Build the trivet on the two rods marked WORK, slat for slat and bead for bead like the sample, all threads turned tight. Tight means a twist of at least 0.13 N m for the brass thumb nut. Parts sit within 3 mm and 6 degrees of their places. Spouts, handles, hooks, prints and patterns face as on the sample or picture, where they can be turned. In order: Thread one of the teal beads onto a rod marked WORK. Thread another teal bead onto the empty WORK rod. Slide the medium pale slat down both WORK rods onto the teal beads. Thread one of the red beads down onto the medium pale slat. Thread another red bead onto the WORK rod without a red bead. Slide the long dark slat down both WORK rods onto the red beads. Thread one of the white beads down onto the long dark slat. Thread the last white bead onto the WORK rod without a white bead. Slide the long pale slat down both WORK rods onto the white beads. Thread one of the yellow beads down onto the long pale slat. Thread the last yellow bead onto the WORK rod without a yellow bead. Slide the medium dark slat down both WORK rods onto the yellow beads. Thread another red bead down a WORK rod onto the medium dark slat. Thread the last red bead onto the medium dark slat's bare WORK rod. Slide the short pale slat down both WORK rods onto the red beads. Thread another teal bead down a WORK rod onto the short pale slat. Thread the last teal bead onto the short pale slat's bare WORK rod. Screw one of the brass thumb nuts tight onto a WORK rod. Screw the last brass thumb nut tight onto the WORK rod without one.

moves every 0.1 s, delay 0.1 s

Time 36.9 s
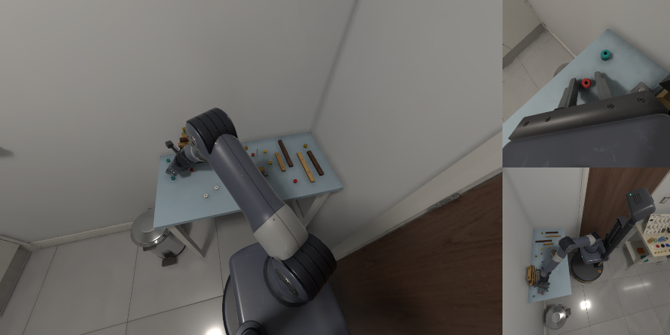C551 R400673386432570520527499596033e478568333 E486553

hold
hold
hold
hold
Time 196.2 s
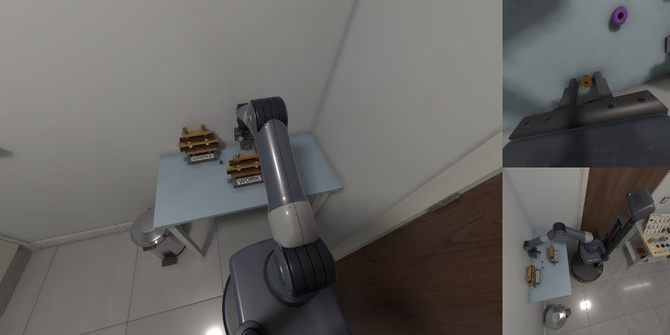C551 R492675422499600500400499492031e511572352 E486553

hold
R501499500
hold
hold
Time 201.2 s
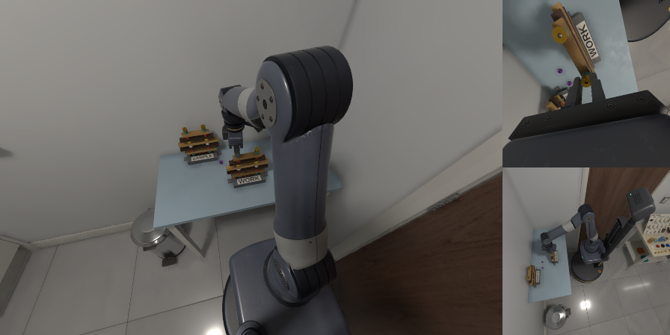C551 R486629373500600501486501401018e516528306 E486553

R500501500500555500500
R500501500500555500500
R501501500500556500500
R501501499500557500500
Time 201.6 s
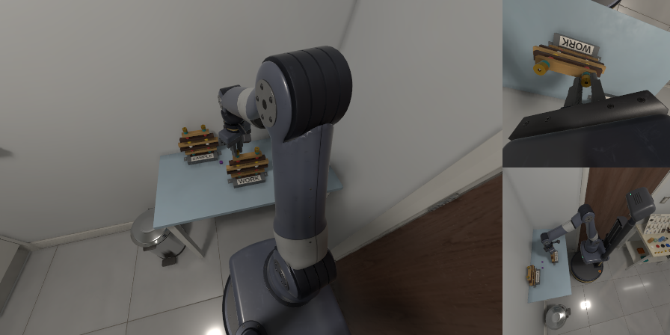C551 R486629373500600501424500435018e516528306 E486553

R501501499500556500500
R501501500500555500500
R500501500500556500500
R501501500500556501500
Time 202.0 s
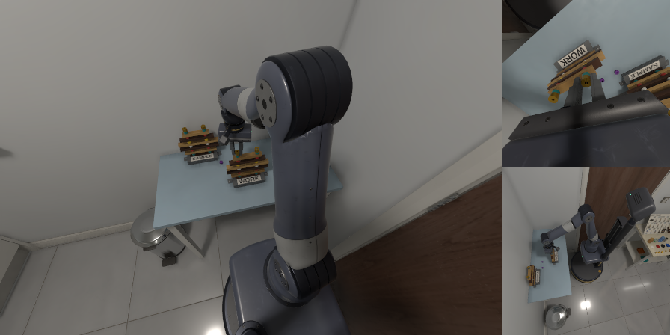C551 R486629373500600501403500524018e516528306 E486553

R501501500500555501500
R501501500500556500500
R501501499500556500500
R501501499500556500500
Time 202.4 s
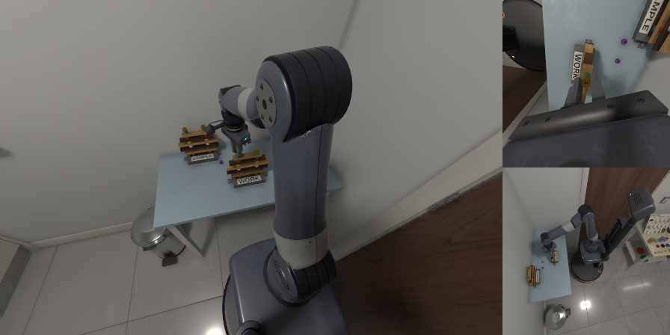C551 R486629373499600501452499588018e516528306 E486553

R501501499500556500500
R501501500500555500500
R501501500500555500500
R501501500499556500500
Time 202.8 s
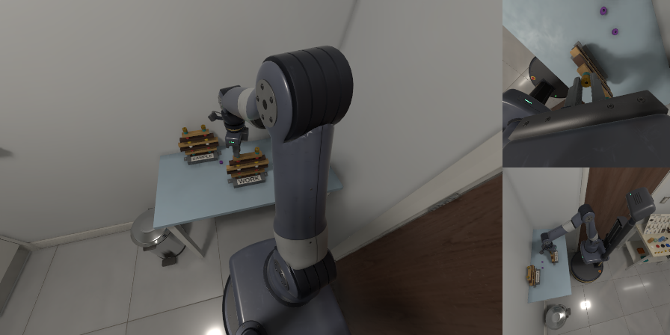C551 R486629373499600501523499597018e516528306 E486553

R501501499500551500500
R501501499500533500500
hold
hold
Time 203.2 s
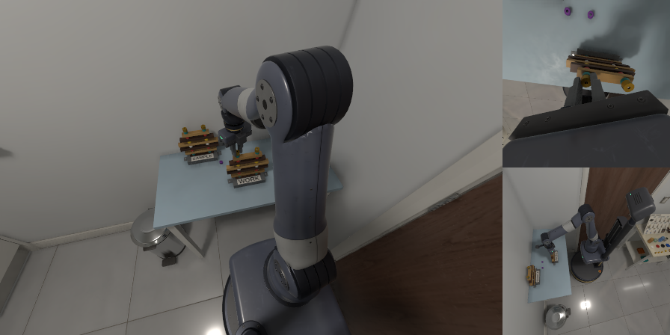C551 R486629373500600501580499560018e516528306 E486553

hold
R501501499500477500521
R501500499500454500500
R501499500500446500500
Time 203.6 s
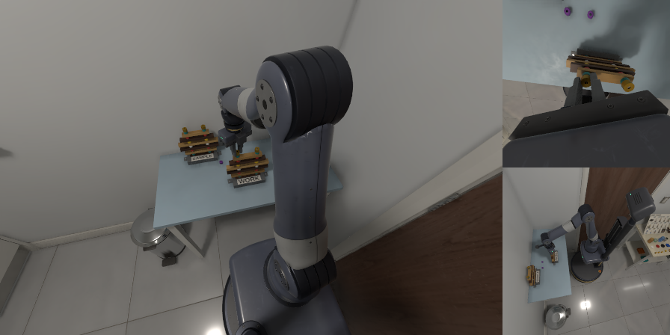C551 R486630373500600501565499576024e516528306 E486553

R501498500500445500500
R501499500500444500500
R500499499500445500500
R500499499500445500500
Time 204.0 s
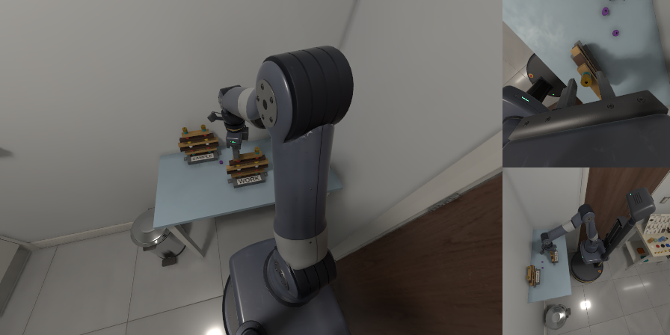C551 R486629373500600501498499600039e516528306 E486553

R501499500500445500500
R501500500500445500500
R501500499500446500500
R501500499500445500500
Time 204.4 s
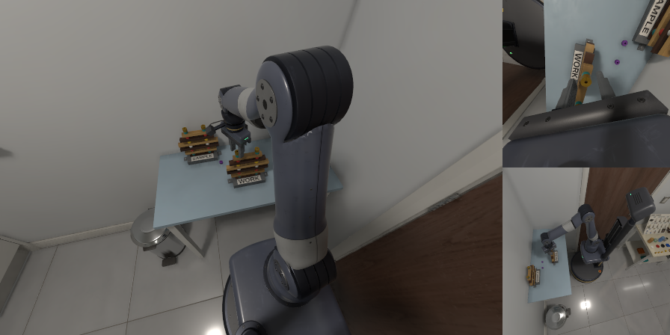C551 R486629373499600501418499557039e516528306 E486553

R501499500500445500500
R500499500500445500500
R500500499500444500500
R501500499500445500500
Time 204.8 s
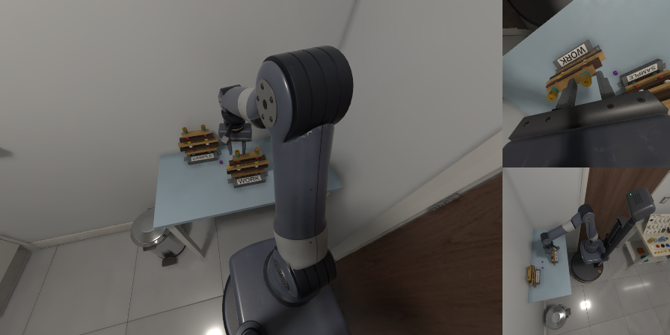C551 R486629373499600501403500477039e516528306 E486553

R501499500500446500500
R501499500500446500500
R501500499500445500500
R501500499501444500500
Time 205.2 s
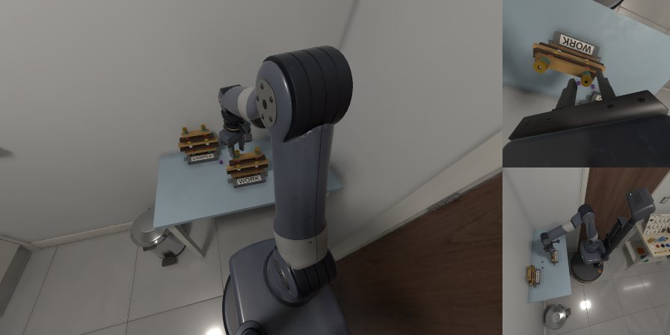C551 R486629373500600501442500418039e516528306 E486553

R500499500501444500500
R500499500500445500500
R501500500500446500500
R501500499500445500500
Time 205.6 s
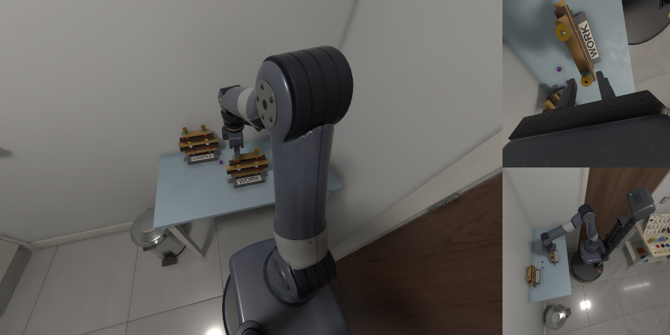C551 R486629373500600501532501405039e516528306 E486553

R501499499500445500500
R500499500500445500500
R501500500500446500461
R501500499500445500500
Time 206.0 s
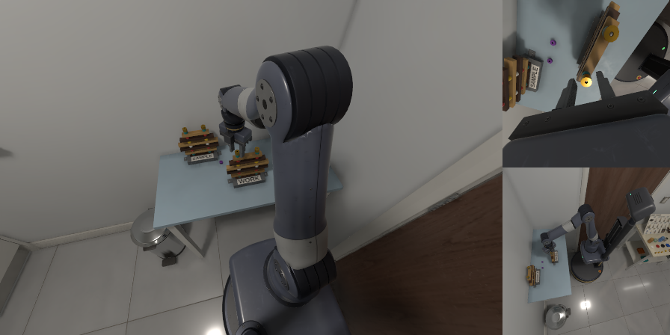C551 R486629373500600501587501451039e516528306 E486553

R501499499500453500500
R500499499500492500500
R500500500501532501500
R501500500501552501500
